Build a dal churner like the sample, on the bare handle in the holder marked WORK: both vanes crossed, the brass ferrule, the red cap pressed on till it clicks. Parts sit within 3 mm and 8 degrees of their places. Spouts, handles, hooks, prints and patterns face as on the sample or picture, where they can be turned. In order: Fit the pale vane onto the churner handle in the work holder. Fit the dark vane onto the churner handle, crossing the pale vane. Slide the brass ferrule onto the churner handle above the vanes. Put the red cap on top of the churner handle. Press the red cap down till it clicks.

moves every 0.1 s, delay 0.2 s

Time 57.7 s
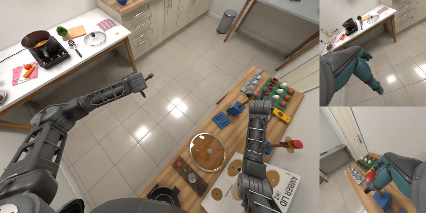C567 R654645333519565573597500474026t515519625i515575625m507544574r490540566e597635218 L465648344513599501575491435096t515512623i521394624m504394625r487393622e399603282

Rt500513498i501486498
R500499500m500500497r500500497
R500498500t501512498i502486498m500500497r500500497
R500496500m500500497
R500495500t502513498m500500497r500500497
R501495500
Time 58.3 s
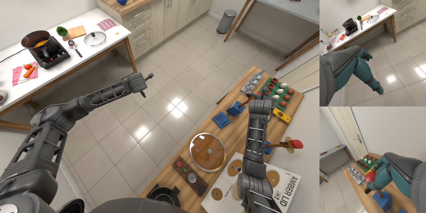C566 R650650331519565573597500474024t515519624i515573625m507544570r490541562e593641216 L461653341513599501575491435096t515512623i521394624m504394625r487393622e395608279

Ri501487497m500500497r500501497
R500499500
hold
Ri501488498m500500497r500501498
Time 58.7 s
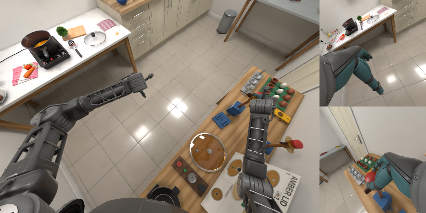C566 R650649331519565573597500474024t515519625i516573625m507544566r490541558e594640216 L461653341513599501575491435096t515512623i521394624m504394625r487393622e395608279

hold
hold
R500501500
R500503500
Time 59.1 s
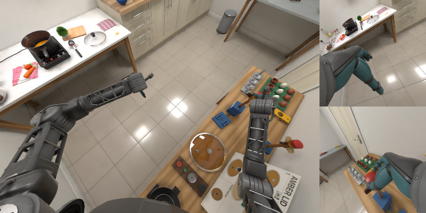C566 R650649331519565573597500474024t515519625i515573625m507544563r490542556e594640216 L461653341513599501575491435096t515512623i521394624m504394625r487393622e395608279

R500504500
R500504500t501510498i501490498m500501500r500501500
Rt500503500i500497500r500501500
R500501500t500499500i500501500m500499500r500499500
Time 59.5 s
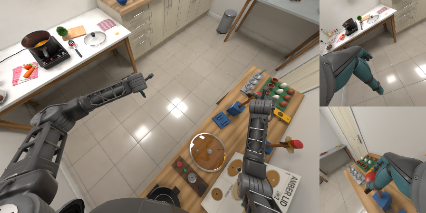C566 R650650331519565573597500474024t515519625i515573625m507544563r490542556e593641216 L461653341513599501575491435096t515512623i521394624m504394625r487393622e395608279

Rt500497500i500503500m500499500r500499500
Rt500495500i500505500
Rt500494500i500506500m500500505r500499504
Rt500496500i500504500m500500506r500498506
Rt500499500m500500506r500499508
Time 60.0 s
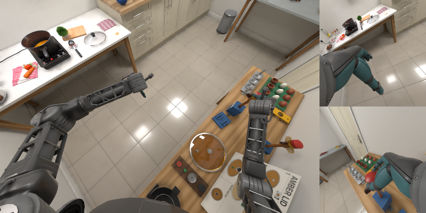C566 R650651331519565573597500474031t515515625i515578626m507544563r490542556e593641216 L461653341513599501575491435096t515512623i521394624m504394625r487393622e395608279

R500499500t500495500i500505500m500500506
R499494497t500487500i500514500m499500505r500500504e504499497
R498488491e505499492
R495484479e504502482
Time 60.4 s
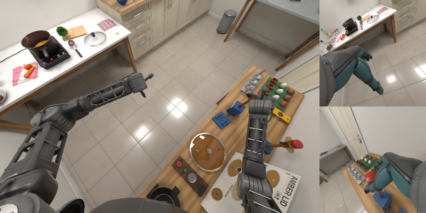C566 R650651331519565573597500474038t515511625i515583626m507543571r490541564e594641216 L461653341513599501575491435096t515512623i521394624m504394625r487393622e395608279

R492481468m500500501e502504473
R489480460e501505467
R489479460e501504467
R492484468e500502474
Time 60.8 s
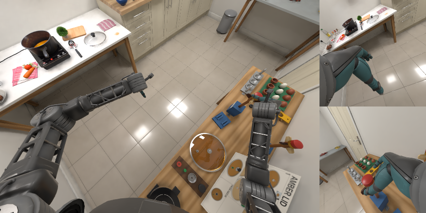C566 R648643321519565573597500474054t515500625i515594626m506543574r490540566e595642206 L461653341513599501575491435096t515512623i521394624m504394625r487393622e395608279

R495489479e500501483
R497494490
hold
hold
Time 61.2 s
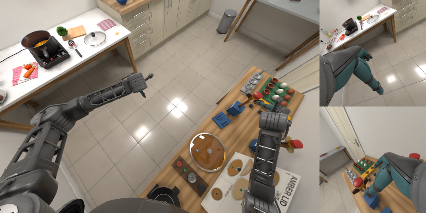C567 R648632311519565573597500474054t515500625i515594626m506543574r490540566e598637200 L465648344513599501575491435096t515512623i521394624m504394625r487393622e399603282

hold
hold
hold
hold
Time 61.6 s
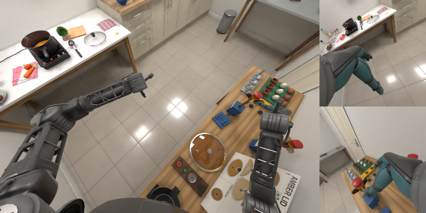C566 R644637309519565573597500474054t515500625i515594626m506543574r490540566e595643198 L461653341513599501575491435096t515512623i521394624m504394625r487393622e395608279

hold
hold
hold
hold
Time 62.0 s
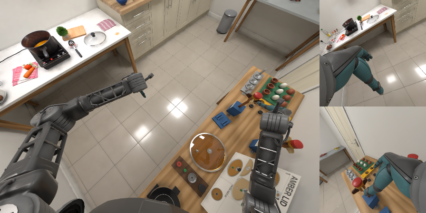C566 R644637309519565573597500474054t515500625i515594626m506543574r490540566e595643198 L461653341513599501575491435096t515512623i521394624m504394625r487393622e395608279

done
